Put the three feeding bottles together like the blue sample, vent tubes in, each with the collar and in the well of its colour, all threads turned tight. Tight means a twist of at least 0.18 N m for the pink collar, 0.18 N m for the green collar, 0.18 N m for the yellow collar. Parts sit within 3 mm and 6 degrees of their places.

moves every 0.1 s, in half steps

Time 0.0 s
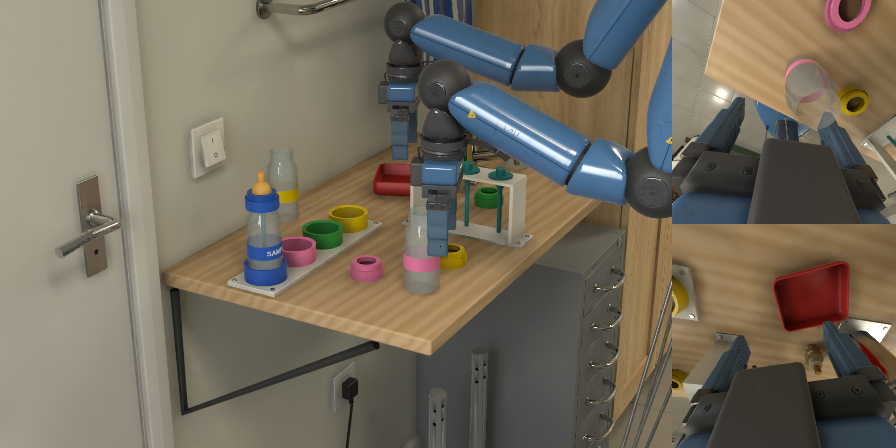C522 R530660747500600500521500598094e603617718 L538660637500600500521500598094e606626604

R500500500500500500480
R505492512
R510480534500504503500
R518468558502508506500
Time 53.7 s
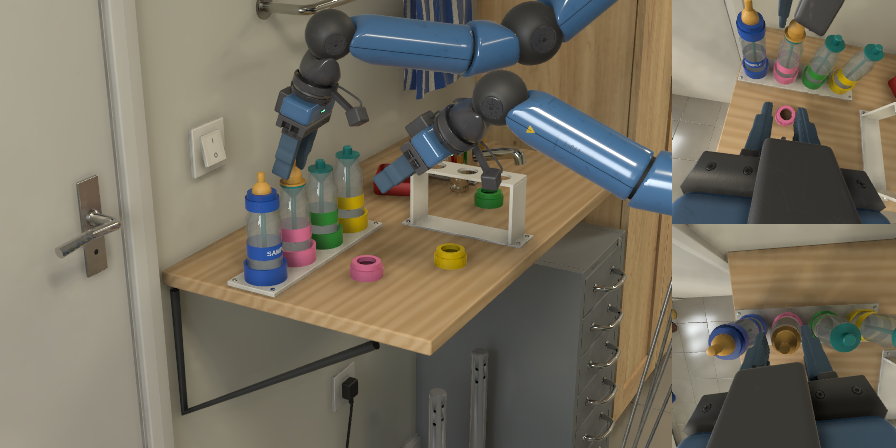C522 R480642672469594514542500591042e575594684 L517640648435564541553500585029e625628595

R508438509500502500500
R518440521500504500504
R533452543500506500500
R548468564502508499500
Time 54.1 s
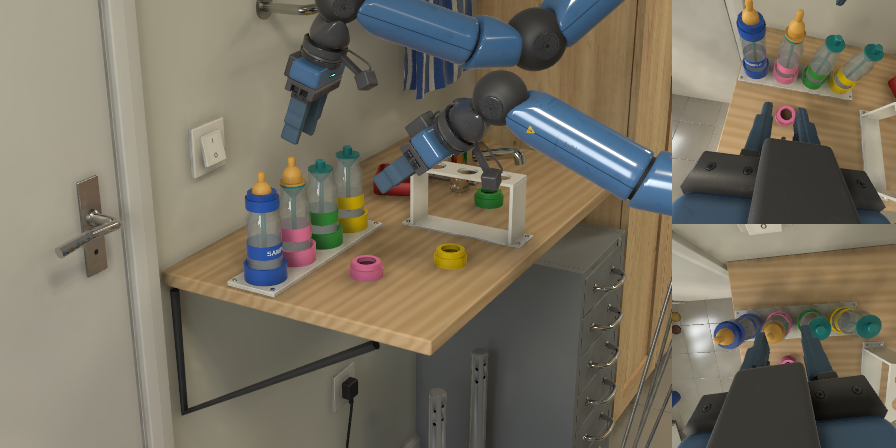C522 R485630679469594515545500589042e577597686 L517640648435564541553500585029e625628595

R558486579502508499500
R562500586500508500500
R563508591500508500500
R563512591502508499500
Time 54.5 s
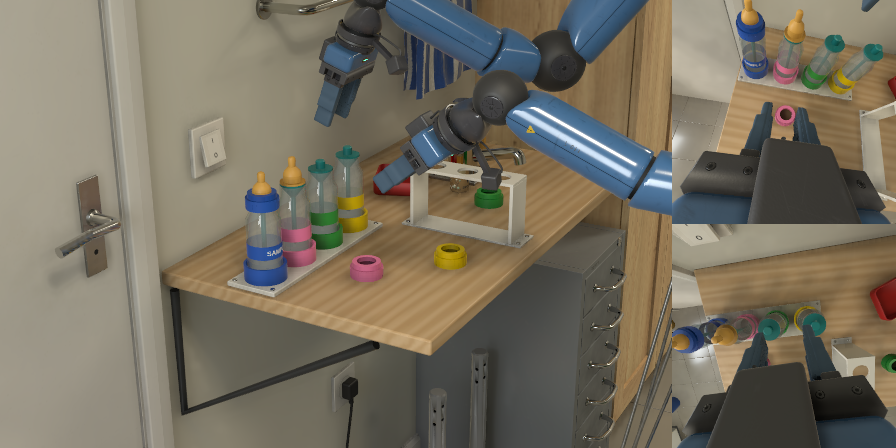C522 R499630698470594517550500587046e587607694 L517640648435564541553500585029e625628595

R562516592502508499500
R559518592502508499500
R557516593502508499500
R554512593500508500500
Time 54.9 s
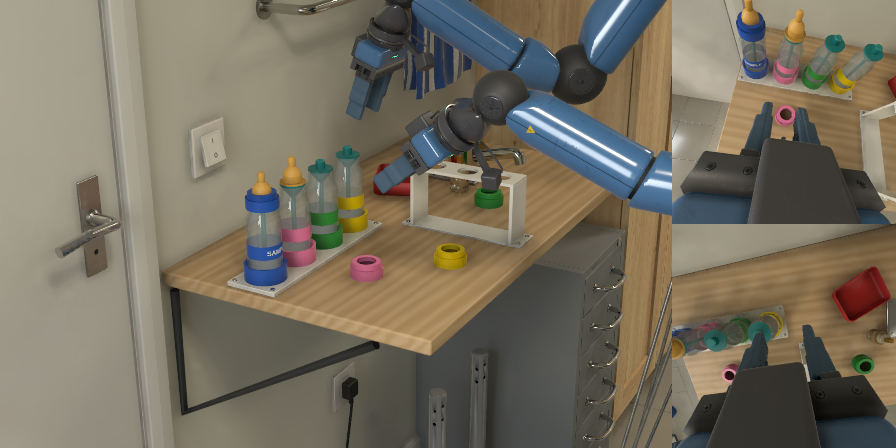C522 R512633718471594519555500584046e598615703 L517640648435564541553500585029e625628595

R553510594499508498500
R551508595500508497500
R550506597502508499500
R550504597500508500500
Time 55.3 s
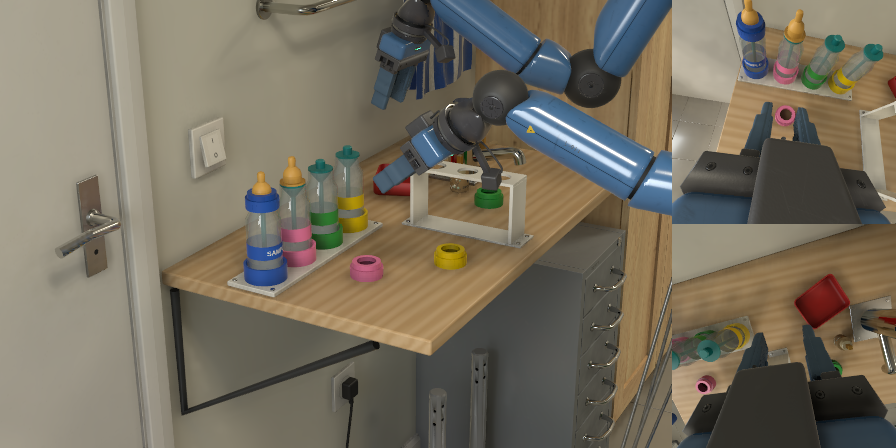C522 R523635740473594520560500580046e606619710 L517640648435564541553500585029e625628595

R548502598500508500500
R547502596502508499500
R548502598503508500500
R548502598501508502500
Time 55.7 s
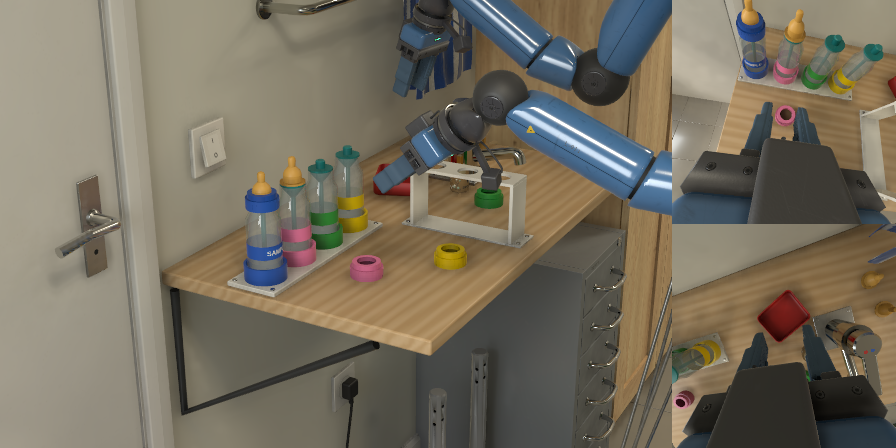C522 R534635761474594522564500577046e611620717 L517640648435564541553500585029e625628595

R550504597500508500500
R553508594502510499500
R557514590502510499500
R562520584500510500500
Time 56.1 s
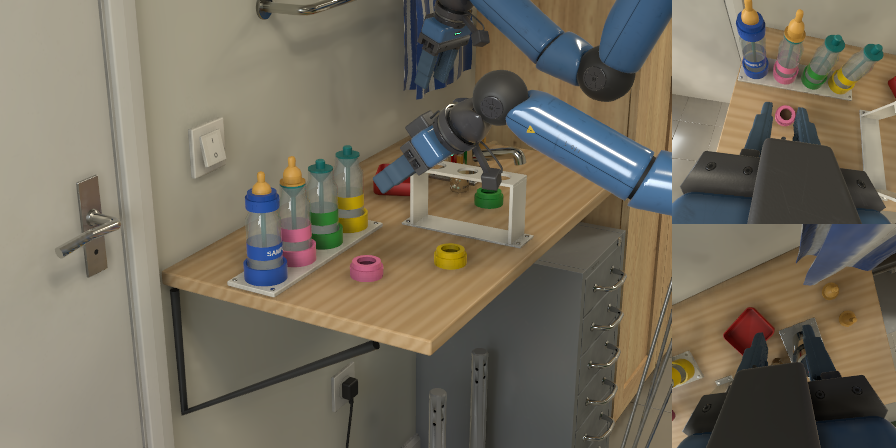C522 R546638782476594523569500572046e615620724 L517640648435564541553500585029e625628595

R570530574500512500500
R575540565500512500500
R578552552502512499500
R576562541503512500500
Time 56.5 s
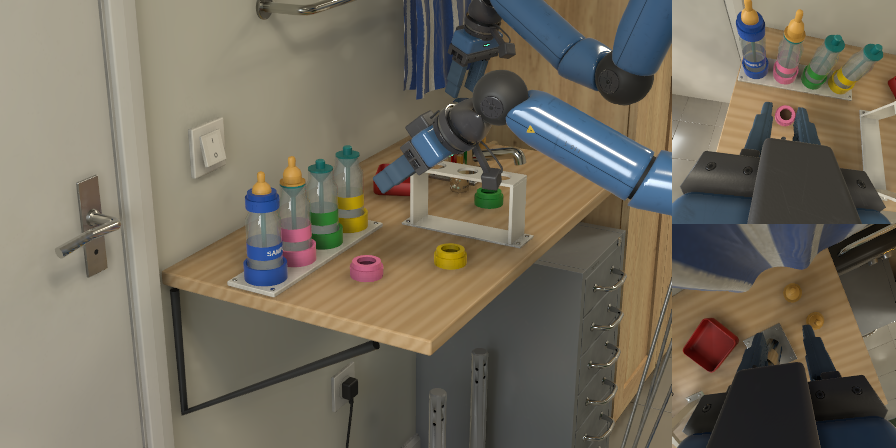C522 R563648796478594526576500565046e623622725 L517640648435564541553500585029e625628595

R573570530501512502500
R563574523500512500500
R543570516502510499500
R522556513502508499500
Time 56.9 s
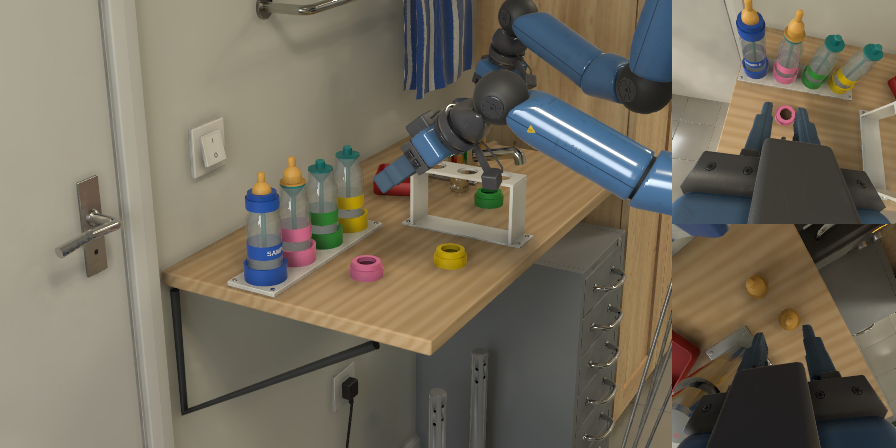C522 R574664800480594528581500559046e631625721 L518640648435564541553500585029e625628595

R506530508
R501510502
hold
hold
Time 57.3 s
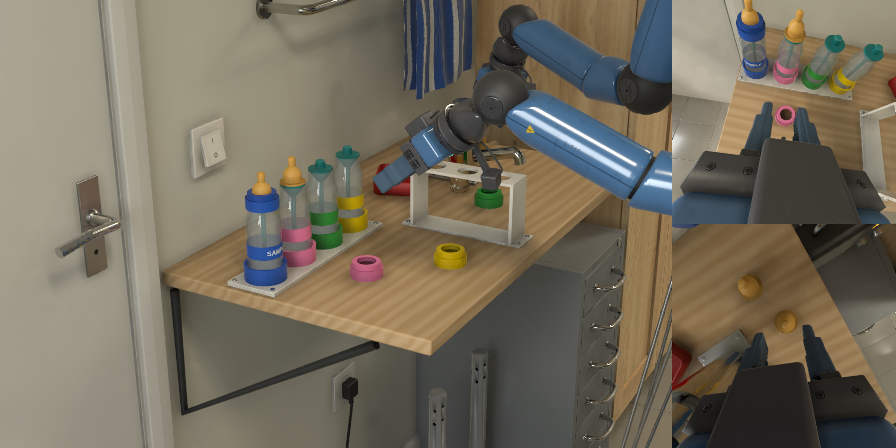C522 R575666801480594528581500558046e632625720 L517640648435564541553500585029e625628595

hold
hold
R496522508
R496544517
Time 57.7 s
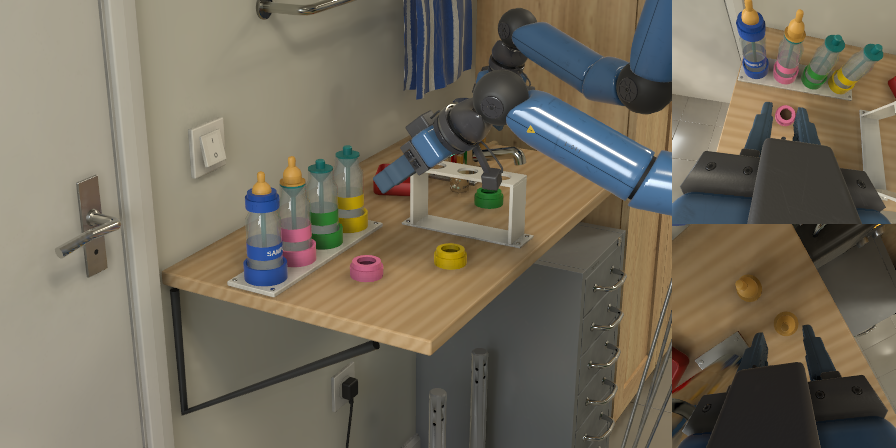C522 R574670802480594528581500558046e631625720 L518640648435564541553500585029e625628595

R494550518 L500500500
R492546515
R491536511
R495524507500500500482
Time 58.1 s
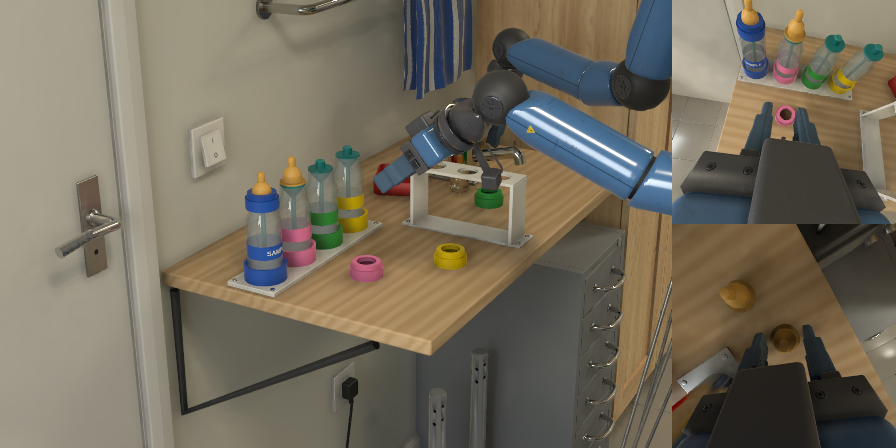C522 R573679805480594528581500558046e630624723 L517640648435564541553500585029e626628595

R497512503
R498504501
hold
hold
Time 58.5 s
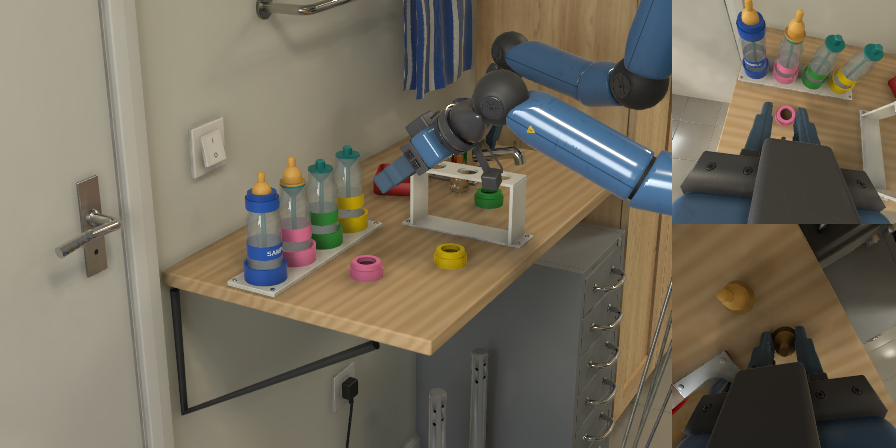C522 R572680806480594528581500558029e629624724 L517640648435564541553500585029e626628595

hold
R499472498
R495442497
R480422488500496500500
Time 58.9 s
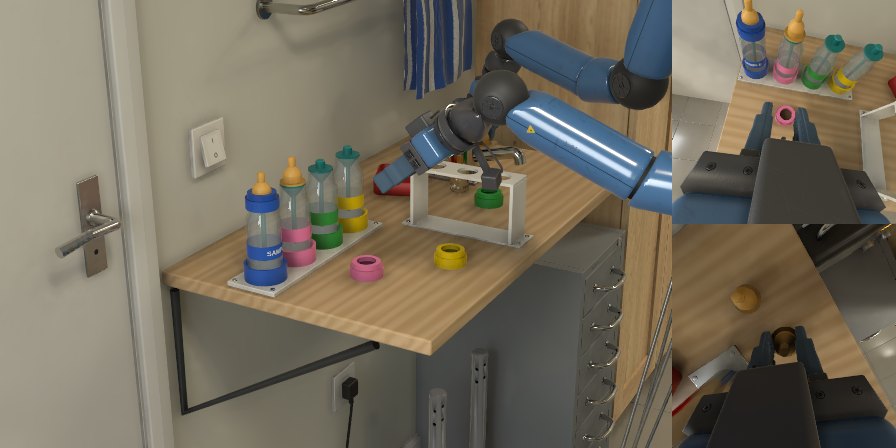C522 R571672805480594528581500558029e629624724 L517640648435564541553500585029e626628595

R464414478500494500500
R446418470500494500500
R433430460500492500500
R426444450500492500500
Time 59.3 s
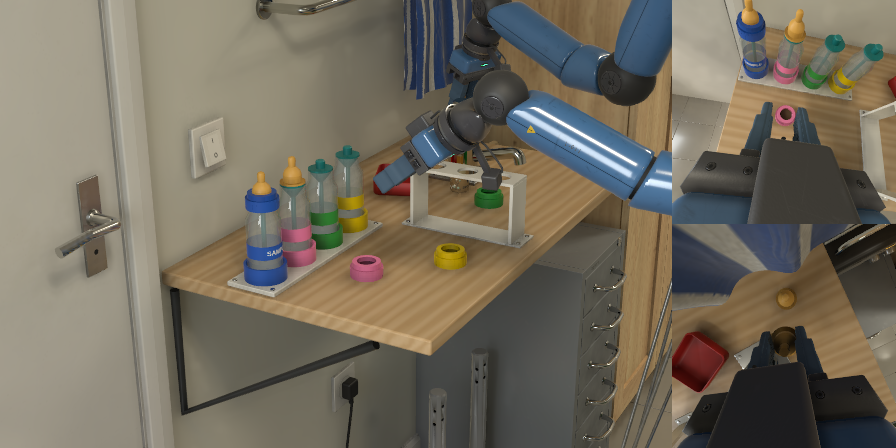C522 R559655797479594527578500563029e624623725 L518640648435564541553500585029e626628595

R424452444500492500500
R426462437498492501500
R428468430498492501500
R434474422500490500500
